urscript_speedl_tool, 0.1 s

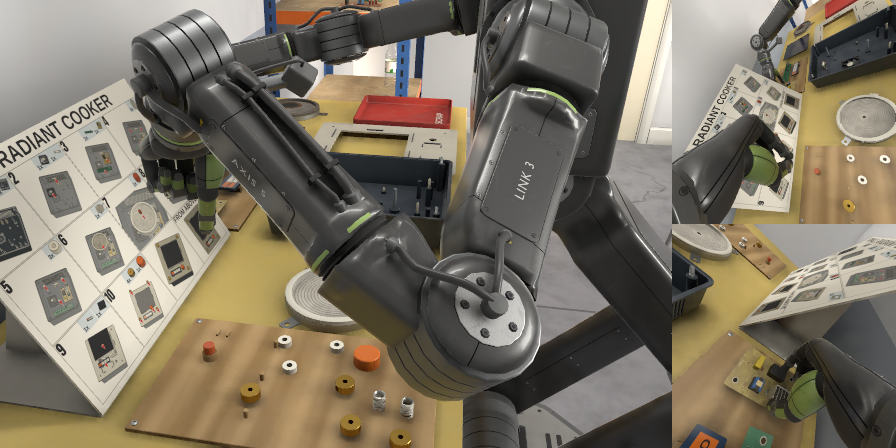R -279 477 989, -1 100 0, -19 0 -98, 31, tips 15 13 125, 15 74 126, 6 43 74, -10 40 66, -22 39 60. L -143 308 587, 0 100 1, 36 1 -93, 0, tips 14 -39 123, 19 -49 125, 6 -44 68, -10 -41 61, -21 -40 55. Base. Camera 506, 0 47 88, 100 0 0

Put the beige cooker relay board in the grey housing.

speedl(in_tool([0.000, -0.001, -0.007, 0.00, 0.00, 0.00]), a=5) # right
rq_move(214) # right
set_thumb([-0.005, 0.021, -0.006]) # right
set_index([0.000, -0.019, -0.003]) # right
set_middle([0.000, 0.000, 0.000]) # right
set_ring([0.000, 0.000, 0.000]) # right
set_little([0.000, 0.000, 0.000]) # right
speedl(in_tool([0.000, 0.000, 0.000, 0.00, 0.00, 0.00]), a=5) # left
rq_move(255) # left
set_thumb([0.000, 0.000, 0.000]) # left
set_index([0.000, 0.000, 0.000]) # left
set_middle([0.000, 0.000, 0.000]) # left
set_ring([0.000, 0.000, 0.000]) # left
set_little([0.000, 0.000, 0.000]) # left
set_base([0.000, 0.000, 0.00])
